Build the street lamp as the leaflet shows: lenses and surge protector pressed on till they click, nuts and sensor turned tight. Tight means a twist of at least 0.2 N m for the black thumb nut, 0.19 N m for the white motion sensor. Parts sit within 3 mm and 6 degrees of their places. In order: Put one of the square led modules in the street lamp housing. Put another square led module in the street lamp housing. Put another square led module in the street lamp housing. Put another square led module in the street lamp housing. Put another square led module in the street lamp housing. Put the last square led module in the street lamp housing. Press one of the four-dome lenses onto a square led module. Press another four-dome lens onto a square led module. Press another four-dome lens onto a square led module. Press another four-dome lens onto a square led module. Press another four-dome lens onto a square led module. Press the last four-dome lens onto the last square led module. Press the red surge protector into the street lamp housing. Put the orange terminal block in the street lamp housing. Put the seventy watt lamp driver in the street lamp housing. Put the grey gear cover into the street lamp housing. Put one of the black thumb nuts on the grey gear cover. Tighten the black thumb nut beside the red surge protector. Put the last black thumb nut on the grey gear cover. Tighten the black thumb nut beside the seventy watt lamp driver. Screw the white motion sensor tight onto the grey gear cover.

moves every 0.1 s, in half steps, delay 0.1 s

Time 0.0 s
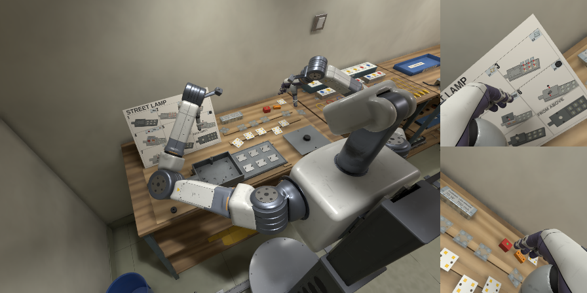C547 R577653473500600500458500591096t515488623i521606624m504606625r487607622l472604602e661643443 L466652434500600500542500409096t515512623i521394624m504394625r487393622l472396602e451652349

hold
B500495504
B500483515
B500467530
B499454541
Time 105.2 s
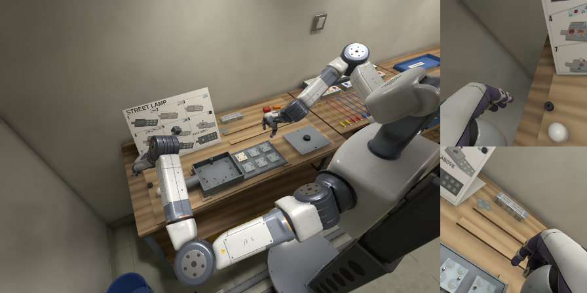C547 R551675440495600501456497590027t515518624i515576625m507543575r490540566l478538559e630601462 L431664371500600500594500466096t515512623i521394624m504394625r487393622l472396602e480647290

hold
hold
B500503504
B502512517
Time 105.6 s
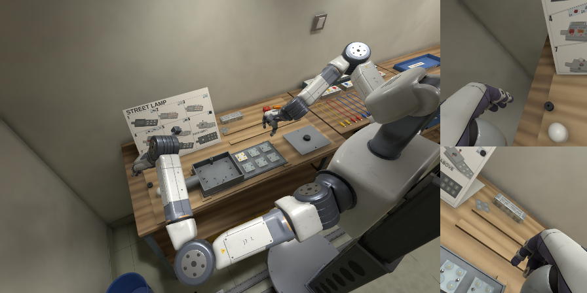C547 R551675439495600501456497590027t515518624i515576625m507543575r490540566l478538559e629601462 L431663370500600500594500466096t515512623i521394624m504394625r487393622l472396602e480647289

B505524535
B508536551
B511543561
B513544564
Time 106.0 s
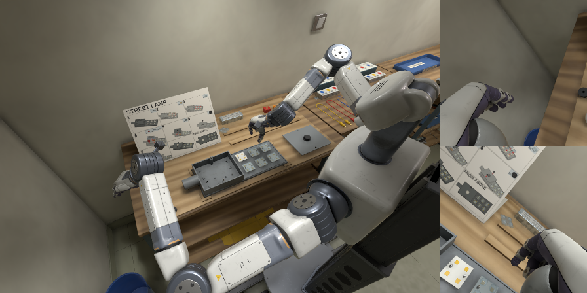C547 R525675424495600500444497583027t515518624i515576625m507543575r490540566l478538559e600601457 L416664339499600500598501479096t515512623i521394624m504394625r487393622l472396602e476647265

B514540560
B514533551
B511522535
B505510517
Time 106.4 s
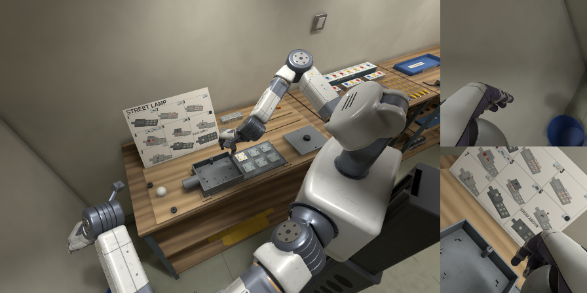C547 R497675404495600500432497573027t515518624i515576625m507543575r490540566l478538559e566601448 L402664304500600501600500494096t515512623i521394624m504394625r487393622l472396602e473647240

hold
hold
hold
hold
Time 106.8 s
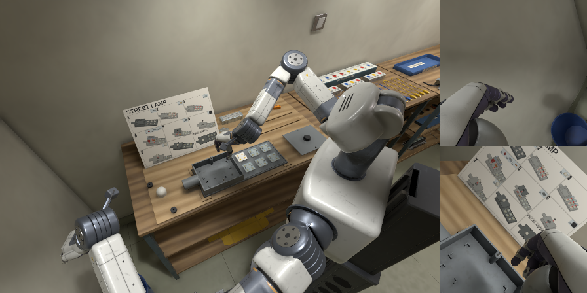C547 R498675404494600500432497573027t515518624i515576625m507543575r490540566l478538559e566601448 L403663303499600500600501495096t515512623i521394624m504394625r487393622l472396602e473647240

hold
hold
hold
hold
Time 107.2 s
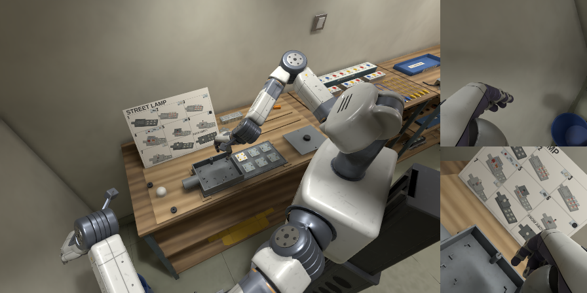C547 R497675404495600500432497573027t515518624i515576625m507543575r490540566l478538559e565601448 L402664303500600500600500495096t515512623i521394624m504394625r487393622l472396602e473647239

hold
hold
R508504519t500498500i500502500
R517510544498498500500
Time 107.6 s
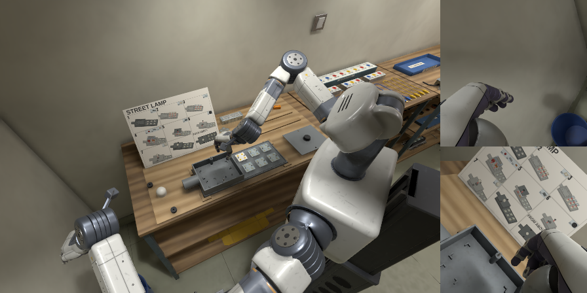C547 R497675404495600500432497573027t515517624i515576625m507543575r490540566l478538559e566601449 L402664303500600500600500495096t515512623i521394624m504394625r487393622l472396602e473647239

R527520578496494498500t500498500i500502500
R531526598494492497500
R531530614492490497500
R526530620492488497500
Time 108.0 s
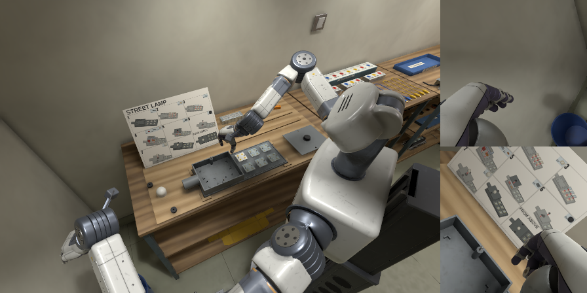C547 R503680422497600496428500570030t515516624i515578625m507543575r490540566l478538559e583607459 L402664303500600500600500495096t515512623i521394624m504394625r487393622l472396602e473647239

R520532623493486495500e599534532
R512534624493486495500
R500534625491488495500
R492534624491488495500
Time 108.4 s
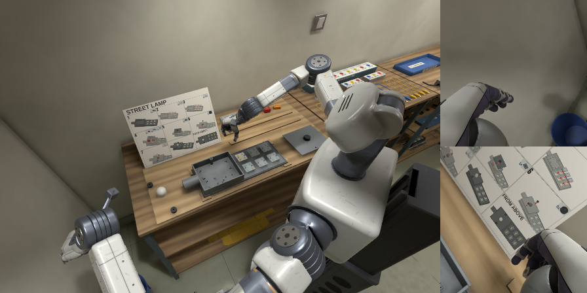C547 R505686446501599490422507563030t515516624i515578625m507543575r490540566l478538559e600614464 L402664303500600500600500495096t515512623i521394624m504394625r487393622l472396602e473647239

R482534623493488495500
R476536620494488495500
R471536615494488495500
R468534605494490495500
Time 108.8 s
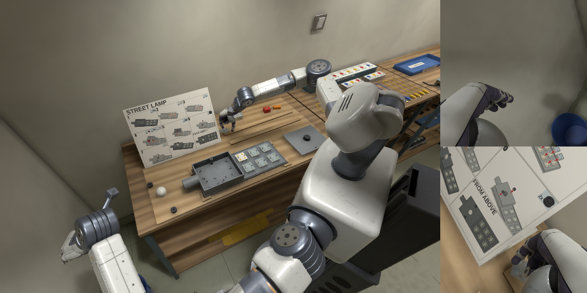C547 R501693469505599484418513556030t515516624i515578625m507543575r490540566l478538559e599620465 L402664303500600500600500495096t515512623i521394624m504394625r487393622l472396602e473647239

R473530581496492498500
R479524556
R489514529
hold
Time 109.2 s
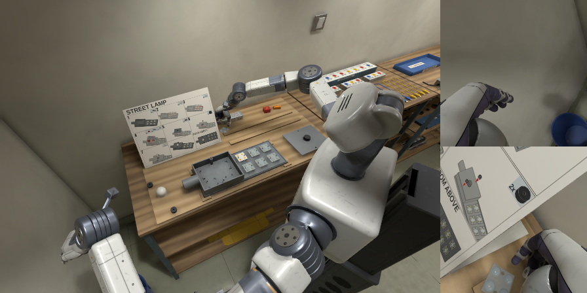C547 R497698482507598482416516552030t515516624i515578625m507543575r490540566l478538559e593625465 L402664303500600500600500495096t515512623i521394624m504394625r487393622l472396602e473647239

hold
hold
R503516494502500500500e498498500
R505534491502498498500e494502499
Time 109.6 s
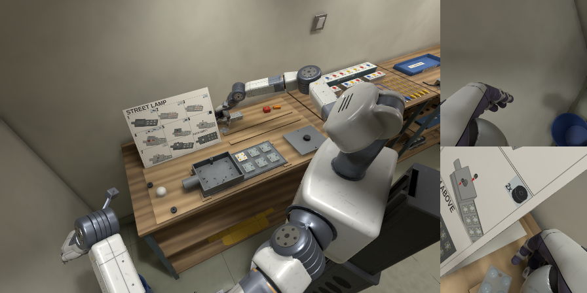C547 R497699482507598483416515553030t515516624i515578625m507543575r490540566l478538559e593625465 L402664303500600500600500495096t515512623i521394624m504394625r487393622l472396602e473647239

R505544491502498498500
R503540492
R502526496
hold
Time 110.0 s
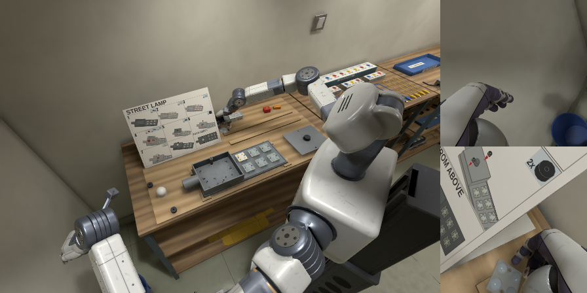C547 R498706480508598484416515552030t515516624i515578625m507543575r490540566l478538559e592627465 L402664303500600500600500495096t515512623i521394624m504394625r487393622l472396602e473647239

hold
hold
Rt500506500i500495500
hold
hold
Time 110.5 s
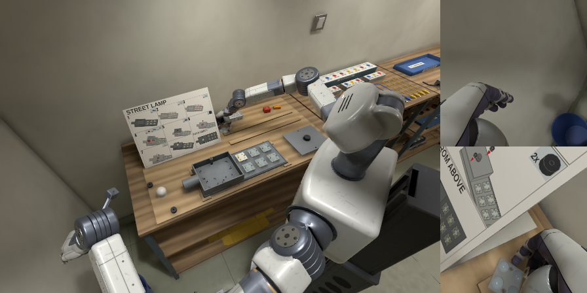C547 R498706480508598484416515552027t515518624i515576625m507543575r490540566l478538559e592627465 L402664303500600500600500495096t515512623i521394624m504394625r487393622l472396602e473647239

hold
Rt501507499i501493499m500500498r500500498l501501499
Rm500500497r500500497l501501498
Rt501508499i501493499m500500497
Rt500507499i500494499m500500497r500500497l500500498
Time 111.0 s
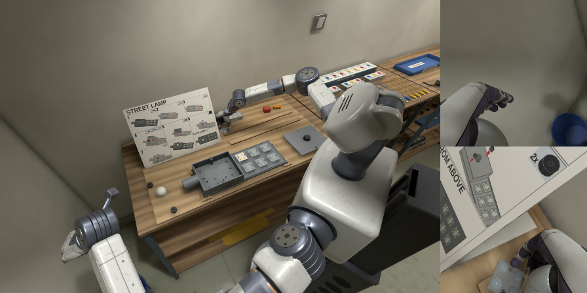C547 R498706480508598484416515552020t515522624i515571625m507543572r490540564l479539558e592627465 L402664303500600500600500495096t515512623i521394624m504394625r487393622l472396602e473647239

Rt500507499i500493499m500500497l500500498
Rt501507499i501492499m500500497r500500497l500500498
Rt500508498i501491498m500500497r500501498l500501498
Rt501509498i502490498r500501498l500501498
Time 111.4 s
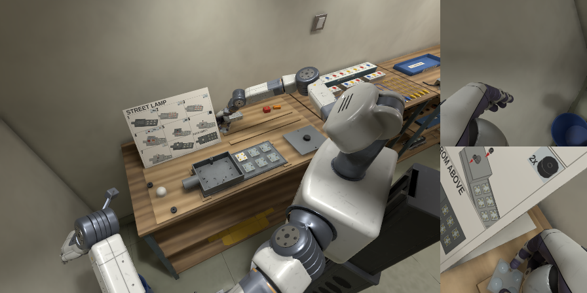C547 R498706480508598484416515552017t515525624i515570625m507543569r490540561l479540556e592627465 L402664303500600500600500495096t515512623i521394624m504394625r487393622l472396602e473647239

R503496494500502500500t501510498i501489498m500501498r500501498l500501498
R503480488502508500500t501511497i501488497m500501498r500501498l500501498
R509466475502522502500t501513497i501487497m500501498r500501498l500501498
R517462456504542502500t501514496i502486496m500500497r500501498
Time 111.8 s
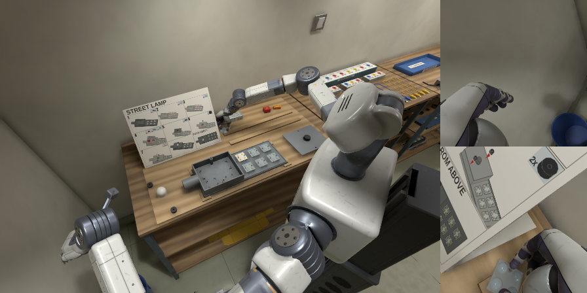C547 R499704479507599484418515555018t515524624i515570625m507544566r490542559l478541553e594624465 L402664303500600500600500495096t515512623i521394624m504394625r487393622l472396602e473647239

R525468440504558502500
R525476438504564500500
R523482442504566500500m500501499r499501498l500500499
R521486444504566500500
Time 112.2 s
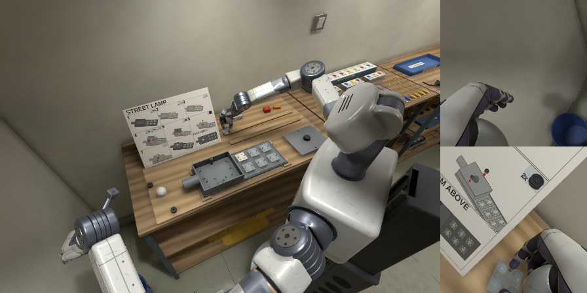C547 R503698468500599486444512582018t515524624i516570625m507544563r490542557l478542552e595618464 L402664303500600500600500495096t515512623i521394624m504394625r487393622l472396602e473647239

R520486446504566500500
R520488446502566500500e453480487
R520490446502566498500
R521490444504566498500
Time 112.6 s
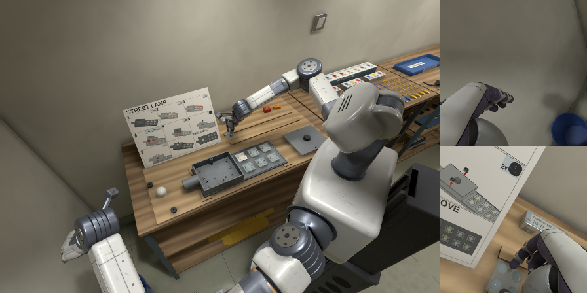C547 R507695458493599490485509598018t515524624i516570625m507545563r489543556l478542551e587615462 L402664303500600500600500495096t515512623i521394624m504394625r487393622l472396602e473647239

R520492446504564496500
R518494446502564496500
R521496444502566496500
R519496444502566496500
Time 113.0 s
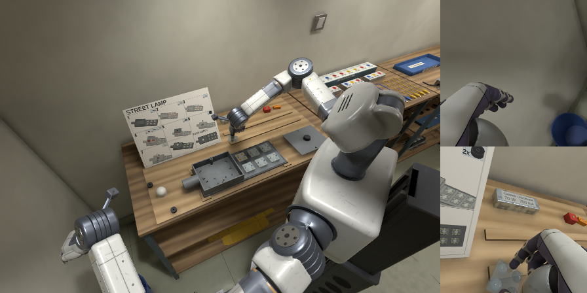C547 R511694447491600496528506596018t515524624i516570625m507545563r489543556l478542551e575614458 L402664303500600500600500495096t515512623i521394624m504394625r487393622l472396602e473647239

R521496442502566496500e446502476
R519496440500566496500e449500474
R521500438501566494500e449486468
R523504436501566494500e455490471
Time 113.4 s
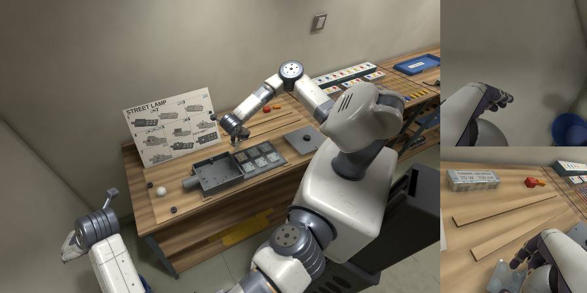C547 R515693436493600502567503574018t515524624i516570625m507545563r489543556l478542551e565614453 L402664303500600500600500495096t515512623i521394624m504394625r487393622l472396602e473647239

R523512440500560496500e461502475
R518522450500548496500e471518487
R512524465498530498500
R506516485498514500500
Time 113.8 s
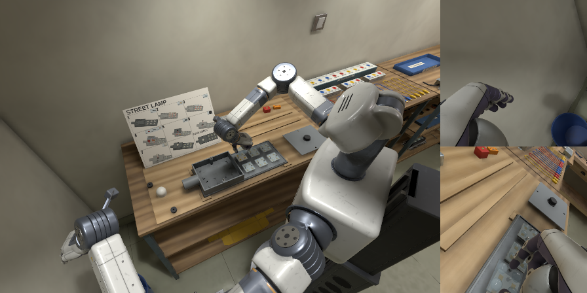C547 R519696425497600505589500545018t515524624i516570625m507545563r489543556l478542551e559616449 L402664303500600500600500495096t515512623i521394624m504394625r487393622l472396602e473647239

hold
R500500500
hold
R500500500500500498500
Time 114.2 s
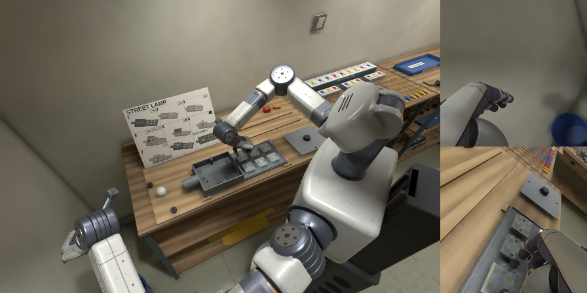C547 R519697424497600504591501542018t515524624i516570625m507545563r489543556l478542551e559616450 L402664303500600500600500495096t515512623i521394624m504394625r487393622l472396602e473647239

R500504502
R498510502498502496500
R498514502
R500516500
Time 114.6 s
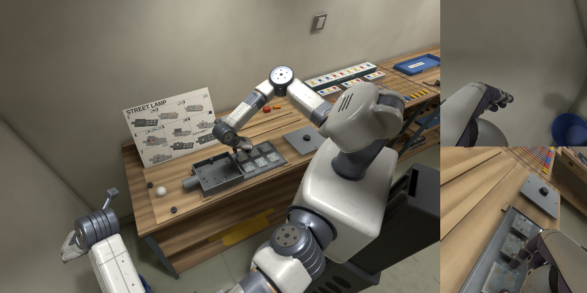C547 R519698424499600504591499541018t515524624i516570625m507545563r489543556l478542551e558617449 L402664303500600500600500495096t515512623i521394624m504394625r487393622l472396602e473647239

R500514500
R500512500
R500508500
hold
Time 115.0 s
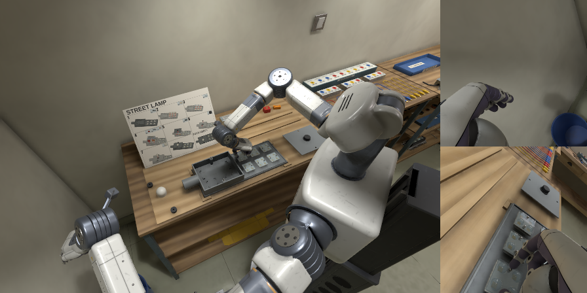C547 R519700424499600504591499541018t515524624i516570625m507545563r489543556l478542551e558619449 L402664303500600500600500495096t515512623i521394624m504394625r487393622l472396602e473647239

hold
R500510500
R500518500
R500526500
R500532500
hold
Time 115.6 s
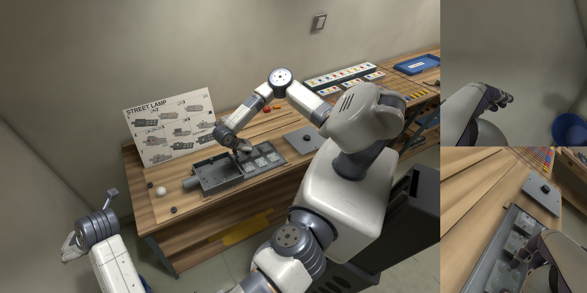C547 R519701424499600505591499541018t515525623i516571625m507545563r489543556l478542551e558619449 L403663302500600500600500495096t515512623i521394624m504394625r487393622l472396602e473647239

R500530500
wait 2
R500514500t501512498i501487498m500499501r500500501
R500500500t500503500i500495500m500499505l501499503
R500496500t499494501i499504501m500500506r501498505l501498507
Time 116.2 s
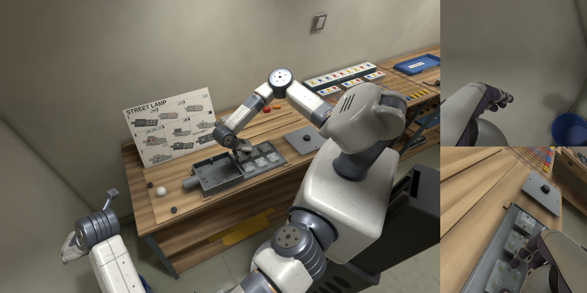C547 R519701424499600504591499541018t515525623i516571625m507545563r489543556l478542551e558619449 L403664303500600500600500495096t515512623i521394624m504394625r487393622l472396602e473647239

R500492502t499490501i499508501m500499508r501497509l501498505
R505478507500498500500t500489501i500509500m500499507
R512464519500492500500t500494500i500505500l500500502
R526458551500482500500
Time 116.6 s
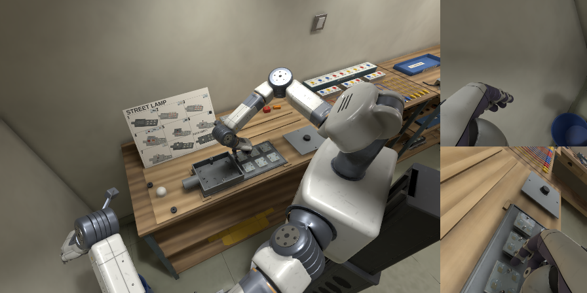C547 R520698425499600504591499542030t515515625i515578625m507543573r491540565l479539557e560617450 L402664303500600500600500495096t515512623i521394624m504394625r487393622l472396602e473647239

R539462585500472500500
R550472608500464500500l500500501
R555480617498458500500e608476541
R557486619498452498500l501500501
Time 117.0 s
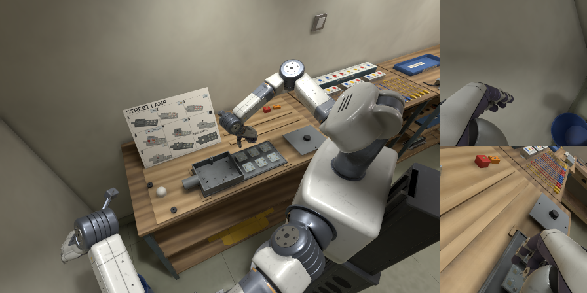C547 R527691442498600503580500559031t515515624i515579625m507543574r491540565l478539559e578612458 L402664303500600500600500495096t515512623i521394624m504394625r487393622l472396602e473647239

R557490621500450498500
R557496621500448498500
R557498621500446500500
R555500621500446500500e639540514
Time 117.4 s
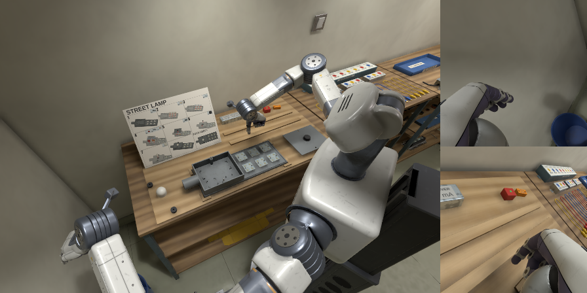C547 R539690466499600501556500583031t515515624i515579625m507543574r491540566l479539559e603612463 L402664303500600500600500495096t515512623i521394624m504394625r487393622l472396602e473647239

R555500621500446500500e636562506
R556504623502448498500e635568495
R556504623502448498500e616558485
R556506623502450498500e599544479
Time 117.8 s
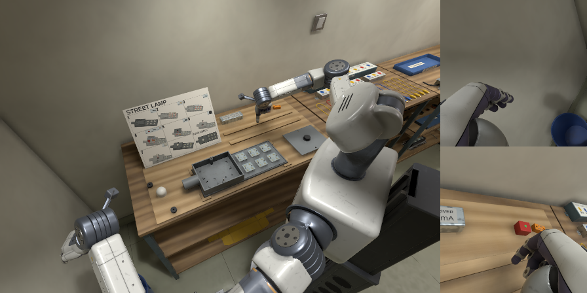C547 R549690489499600500523500597031t515515624i515579625m507543574r491540566l479539559e628623463 L402664303500600500600500495096t515512623i521394624m504394625r487393622l472396602e473647239

R556506623500452500500
R555510619500456500500
R549512612502462500500
R538514589502472500500
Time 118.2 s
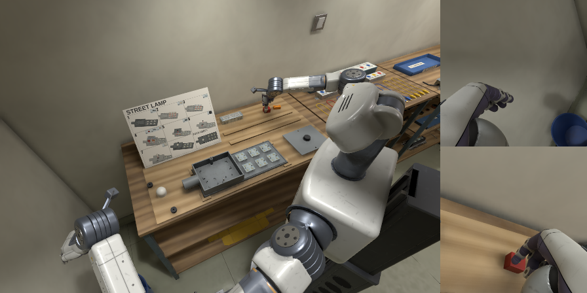C547 R560691512501600499491501600031t515515624i515579625m507543574r491540566l479539559e641629459 L402664303500600500600500495096t515512623i521394624m504394625r487393622l472396602e473647239

R527512565502482500500
R514506534
hold
R500500502
